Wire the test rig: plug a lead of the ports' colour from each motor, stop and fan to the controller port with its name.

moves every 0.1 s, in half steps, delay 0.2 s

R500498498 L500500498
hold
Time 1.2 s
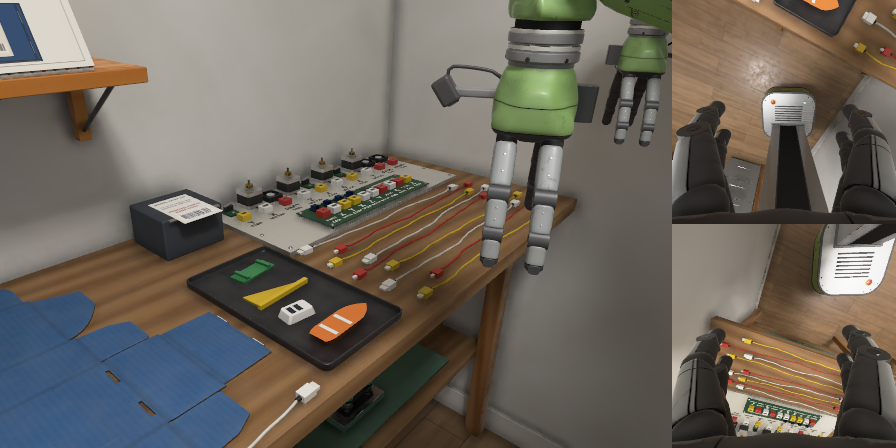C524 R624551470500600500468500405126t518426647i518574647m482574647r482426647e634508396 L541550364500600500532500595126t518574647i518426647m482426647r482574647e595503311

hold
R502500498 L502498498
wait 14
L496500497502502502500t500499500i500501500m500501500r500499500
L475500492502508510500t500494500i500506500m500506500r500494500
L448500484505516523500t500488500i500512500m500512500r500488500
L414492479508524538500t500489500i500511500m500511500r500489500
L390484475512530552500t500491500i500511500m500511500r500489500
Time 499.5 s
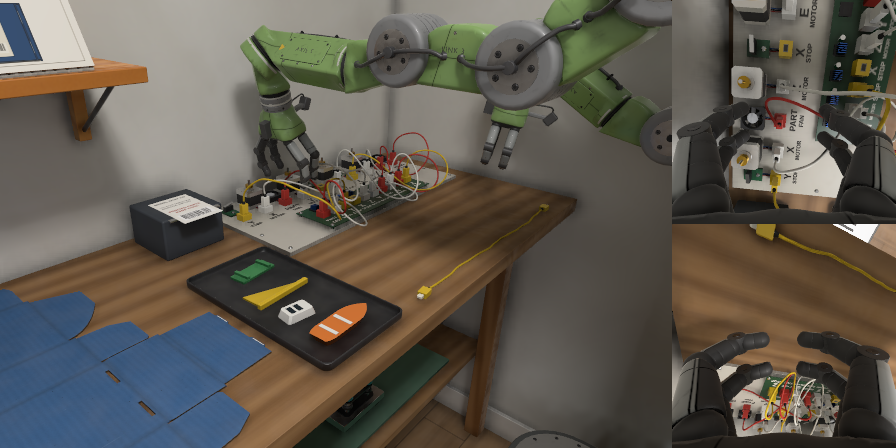C524 R583582513483599500464494407026t519478631i518521631m482521630r482479631e644552464 L474581502511597521579504439078t518547646i518453646m482452646r482548646e525515437

L483416451481500515500
L488424460484500512500
L496438471489500508500
L500464484
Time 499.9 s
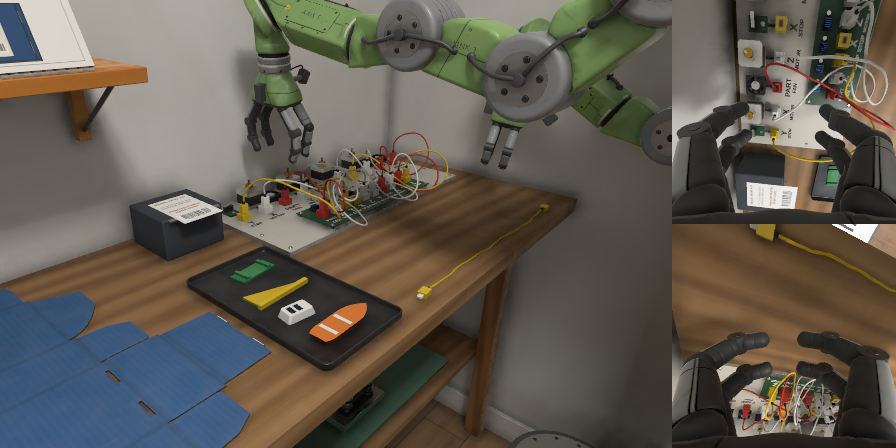C524 R583582513483599500464494407026t519478631i518521631m482521630r482479631e644552464 L470566492502599511579505439078t518547646i518453646m482453647r482547647e527510435

hold
hold
hold
L502498498
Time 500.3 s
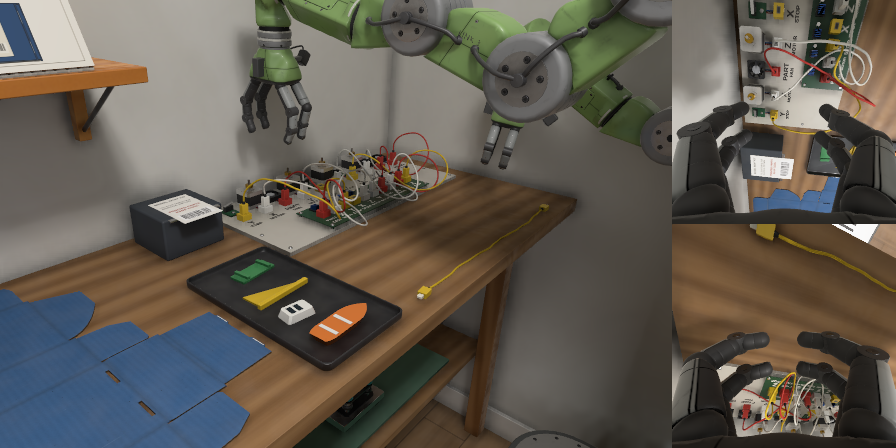C524 R583582513483599500464494407026t519478631i518521631m482521630r482479631e644552464 L469558489498600506579505438078t518547646i518453646m482453646r482547647e528506434

L505498497t500498500i500503500m500503500r500497500
L517498480502500502500t500492494i500509493m500509493r500492493e515522484
Re498500502 L532496462505500505500t500489489i500512487m500512487r500488487e533548467
Re498498502 L548496441507500507500t500488486i500512486m500512486r500488486e555562446
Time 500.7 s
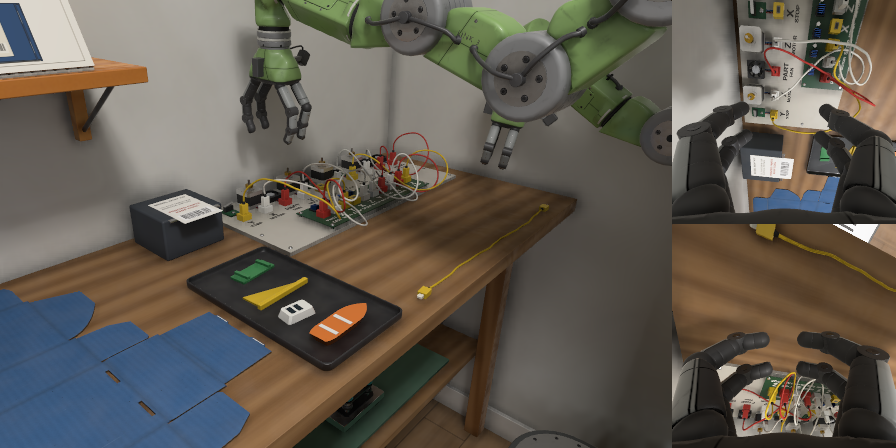C524 R583582513483599500464494407026t519478631i518521631m482521630r482479631e644552464 L470558488498600506579505438075t518545646i518455646m482455646r482545646e530508433

L560494424509500509500t500490491i500510491m500511491r500489491
L570494416509500509500t500493495i500510496m500511496r500490496
L574494412509500509500i500510499m500510499r500490499
L572500410505500509500t500497499i500506499m500506499r500494499
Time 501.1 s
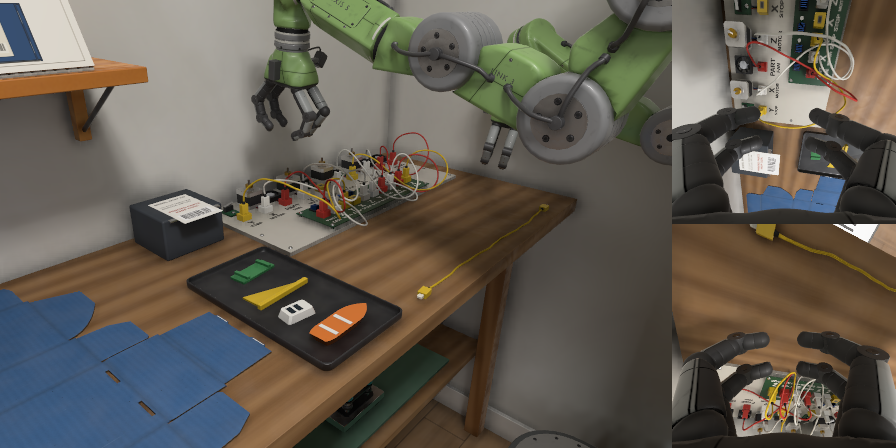C524 R583582513483599500464493407026t519478631i518521631m482521630r482479631e644552464 L480558476491599512578514439044t518530632i518471632m482471632r482529632e544520419

L572508410501500508500t500495500i500505500m500504500r500495500
L570520414497498506500t500493500m500502500r500498500
L568528415491498503500t500495498i500506497m500506497r500494497
L565540417484496502500t500501500i500501500m500501500r500499500
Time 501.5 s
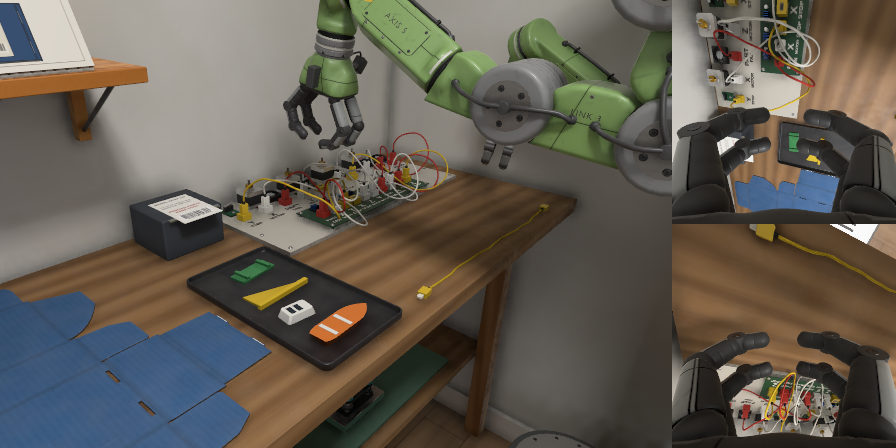C524 R583582513483599500464493407026t519478631i518521631m482521630r482479631e644552464 L494558457483597516576523440030t518524631i518479631m482479631r482521631e560535404

L563548421478496501500t500501500i500501500m500501500r500498500
L562554423476494498500t500494498i500509496m500509496r500491496
L562554423476494498500t500497500i500498500m500499500r500501500
L565552421476494498500r500504501
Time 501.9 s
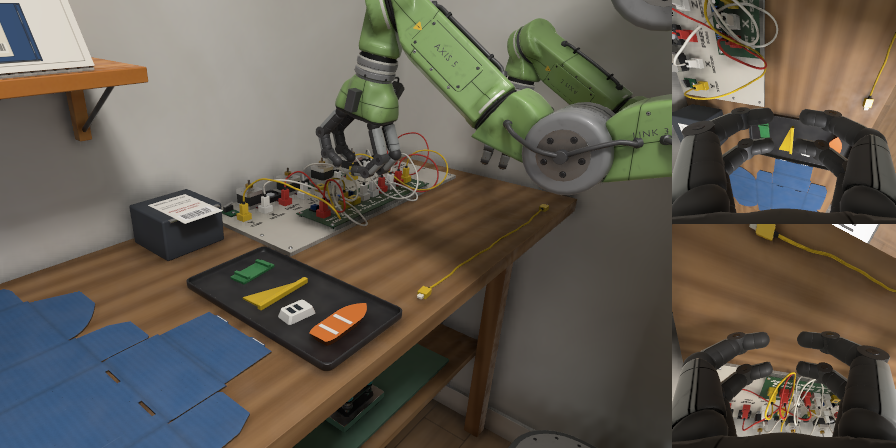C524 R583582513483599500464493407026t519478631i518521631m482521630r482479631e644552464 L507566440481598505578518439025t518522630i518482630m482482630r482518630e574542394

L565550421476496498500
L562556425476496498500m500497501
L557566430478494499500
L547576442480494499500
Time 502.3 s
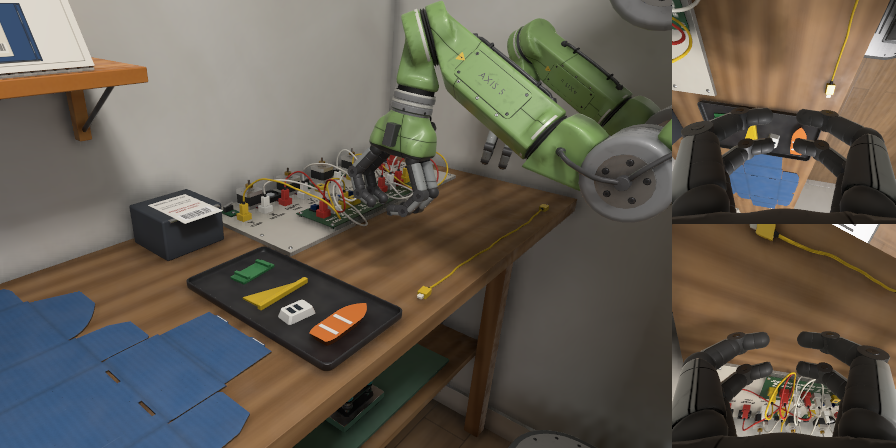C524 R583582513483599500464493407026t519478631i518521631m482521630r482479631e644552464 L520577424481598489580508440024t518520630i518480630m482481630r482519630e587546383

L533582456484496500500
L518564474490498498500
L507538491
L502514498
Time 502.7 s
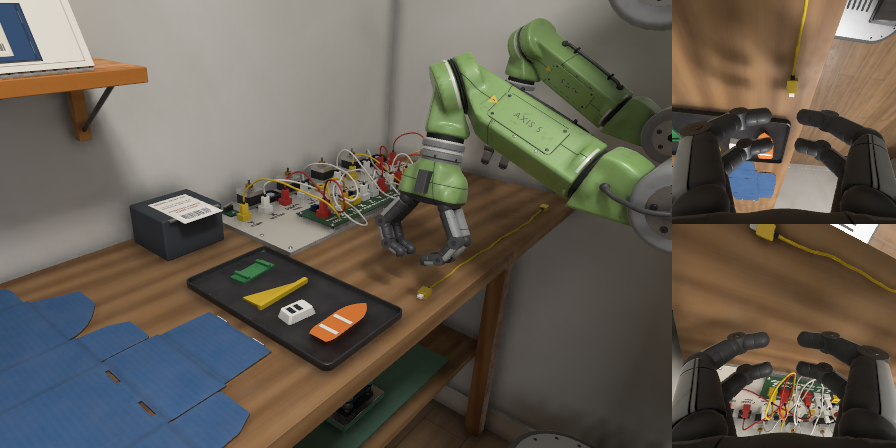C524 R583582513483599500464494407026t519478631i518521631m482521630r482479631e644552464 L529593413482595476582501442024t518520630i518480630m482480630r482520630e594551375

hold
hold
hold
hold
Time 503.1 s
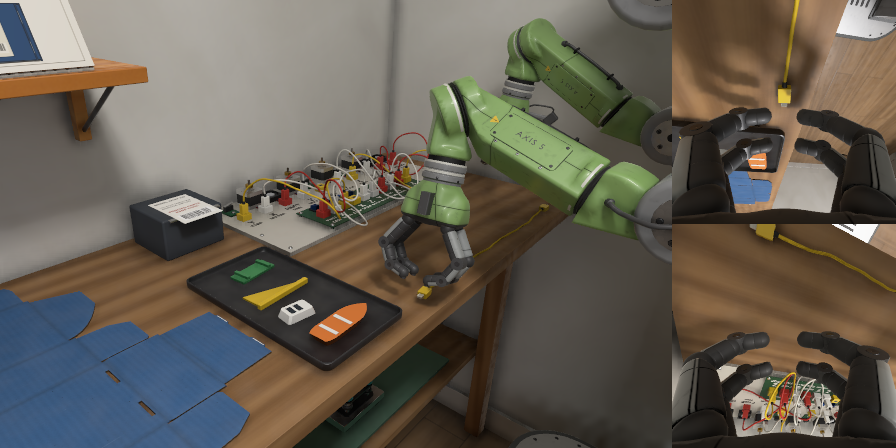C524 R583582513483599500464494407026t519478631i518521631m482521630r482479631e644552464 L529596412483595475582500443024t518520630i518480630m482480630r482520630e594552375

L500500502
L500502502
hold
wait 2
L502508498e502492498
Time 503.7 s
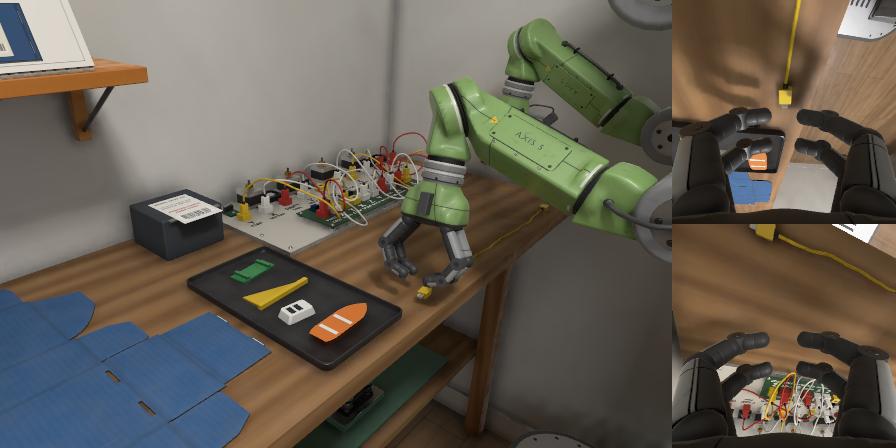C524 R583582513483599500464494407026t519478631i518521631m482521630r482479631e644552464 L529596412483595475582500443024t518520630i518480630m482480630r482520630e594552375

L502516498500498502500
L502522500
L502526500
L502522498
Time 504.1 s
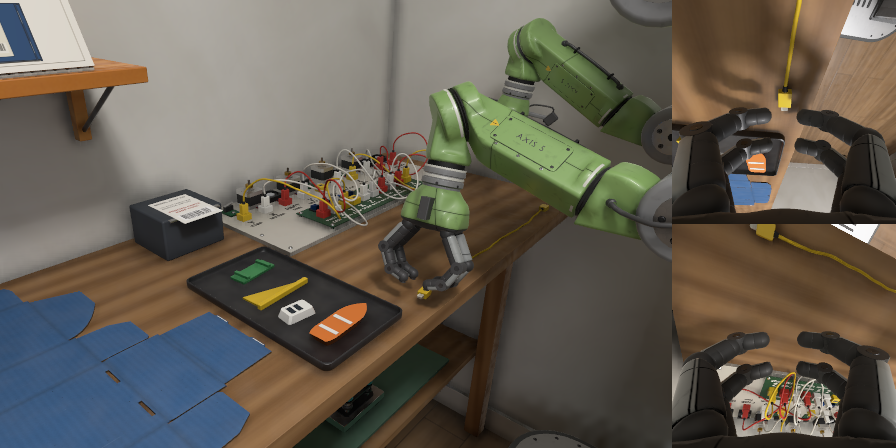C524 R583582513483599500464494407026t519478631i518521631m482521630r482479631e644551464 L529599412482595475582500443024t518520630i518480630m482480630r482520630e594552375

L500516498
L500512500
L502510500
hold
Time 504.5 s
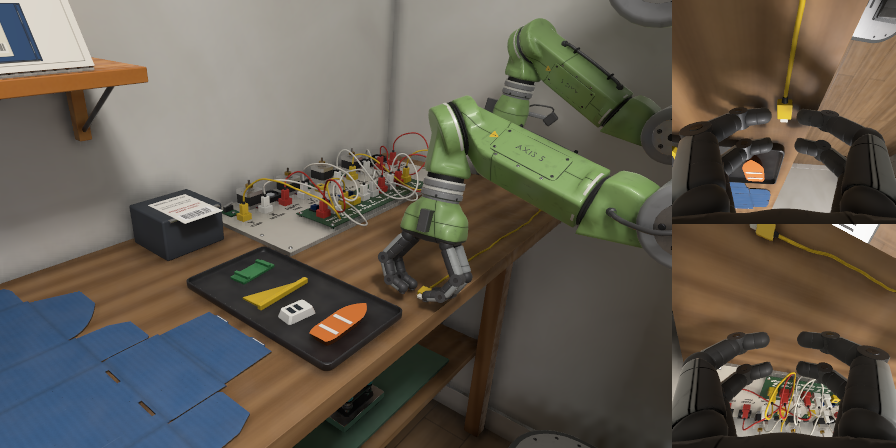C524 R583582513483599500464494407026t519478631i518521631m482521630r482479631e644551464 L529603412482595475582500443024t518520630i518480630m482480630r482520630e594553374

hold
Lt500497501i500502501m500502501r500498501
Lt500495501i500504501m500504501r500495501
Lm500505500r500495500
L500500498t500497500i500505500m500505499r500494499
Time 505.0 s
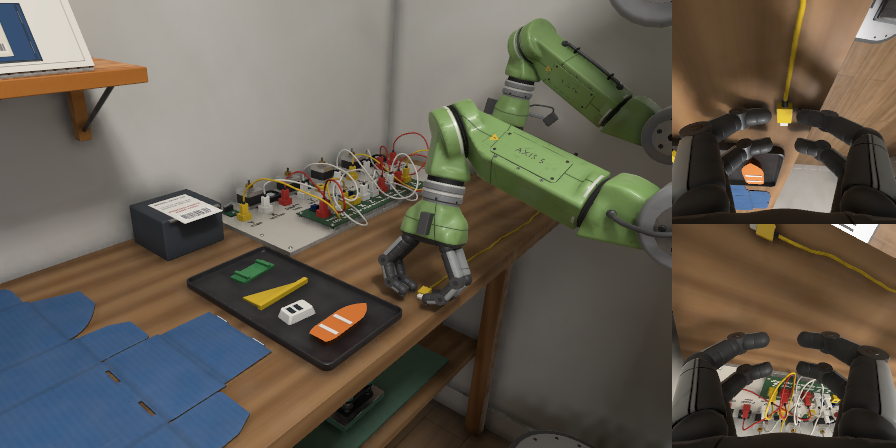C524 R583582513483599500464494407026t519478631i518521631m482521630r482479631e644551464 L529604412482595475582500443023t518519630i518480630m482480630r482520630e594554374

Lt500498500i500505500m500505500r500494500
Lt500498500i500505500m500505500r500495500
Lt500502500i500499500m500505500r500495500
Li500499500m500505500r500495500
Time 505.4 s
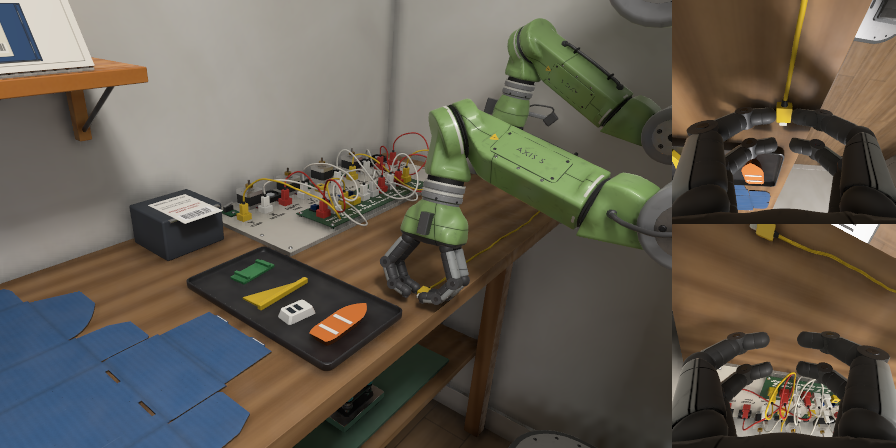C524 R583582513483599500464494407026t519478631i518521631m482521630r482479631e644551464 L529603412482595475582500443013t518514631i518485630m482486630r482513631e594554374

Lm500505500r500495500
Lm500505500r500495500
Lt500497499i500503499m500502498r500498498
Lt500495498i500506497m500505496r500495496
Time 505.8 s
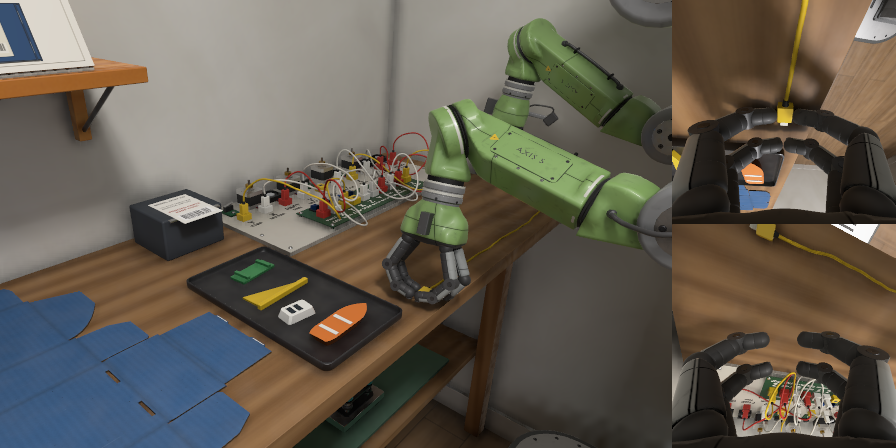C524 R583582513483599500464494407026t519478631i518521631m482521630r482479631e644551464 L529603412482595475582500443015t518516630i518485630m482492631r482507631e594554374

hold
hold
Li500505498
Rt500502506i500494504m500492503r500508503 Lt500496499i500506498m500505498r500495498
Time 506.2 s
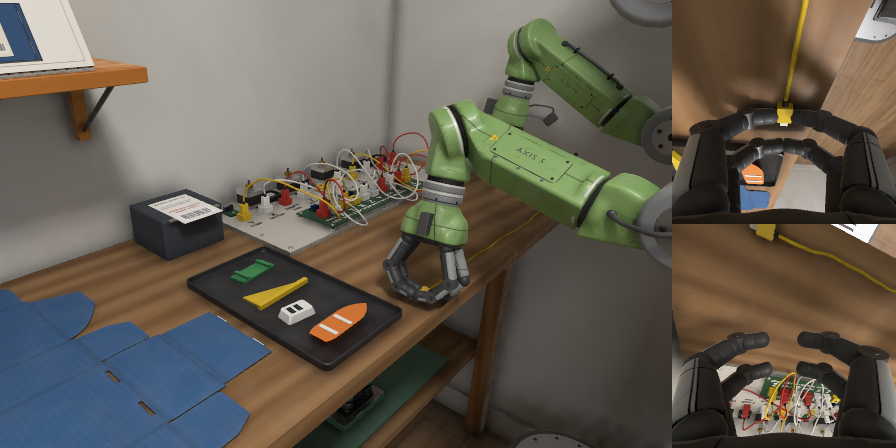C524 R583582513483599500464494407026t519478631i518521631m482521630r482479631e644551464 L529604412482595475582500443011t518514630i518487630m482494629r482506630e594554374

Ri500496504
Ri500498504m500492503r500508503
Rt500500503i500502505m500493503r500509503 Li500507497m500506497r500494497
Ri500504504m500496503
Rt500499502i500505504m500499504r500504503 Lt501496498
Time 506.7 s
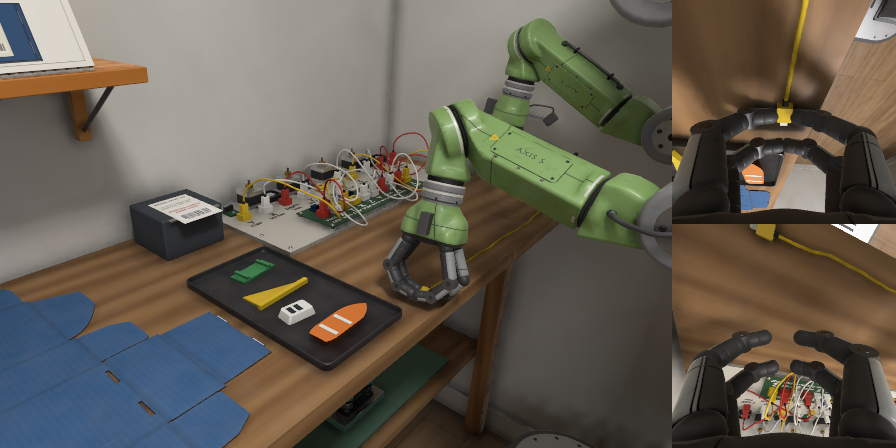C524 R583582513483599500464494407022t519480637i518518635m482513634r482487634e644551464 L529603412482595475582500443011t518513630i518487630m482494630r482506630e594554374

Ri500505504m500502504r500499504
Rt499499501i500505504m500504504r500497504 Lr500493496
Ri500505504m500505505r500496505 Lt500495497i500508496m500507496
Rt500499501i500505503m500505504r500496504
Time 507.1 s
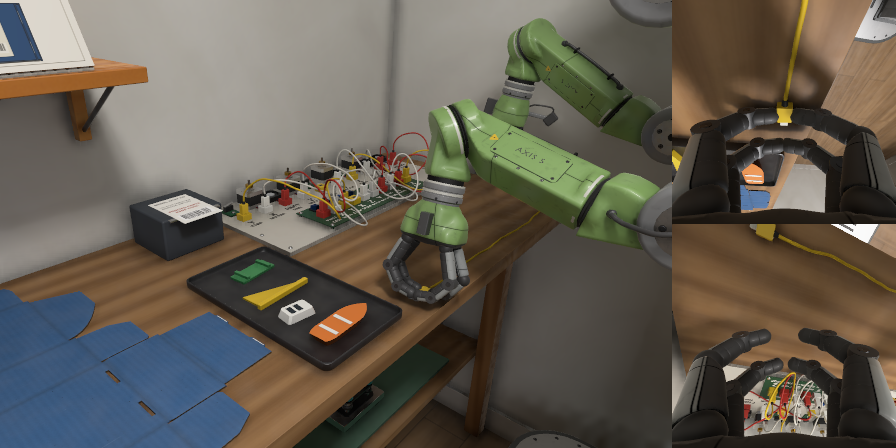C524 R583582513483599500464494407029t519479639i518524641m482512639r482491639e644551464 L529603412482595475582500443011t519513630i518487630m482494630r482505630e594554374

Rt500495503i500505503m500505504r500495504
Rt500490507i500504503m500505504r500495504
Ri500503502 Li500509496r500492496
R496496497498500502500 L500494500m500508496
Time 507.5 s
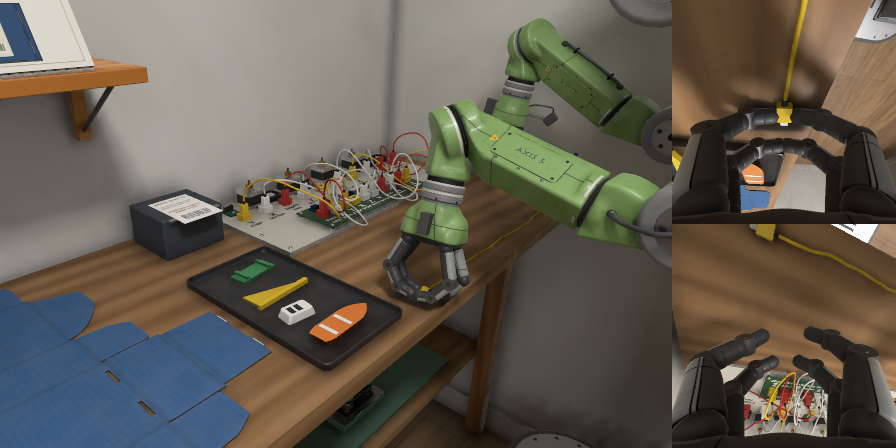C524 R583582513483599500464494407042t518473644i518532646m482520645r482484645e644551464 L529604412482595475582500443010t519513630i518487630m482494630r482505630e594554374

R489490494495500503500 L500484500t500494497m500508495r500492495
R479480489493500507500 L502462502502500498500e497496506
R470472483488498510500e495492503 L502432510510502498500m500509495e497492508
R463464480486498512500 L503410521521504495500i501510495r500491495
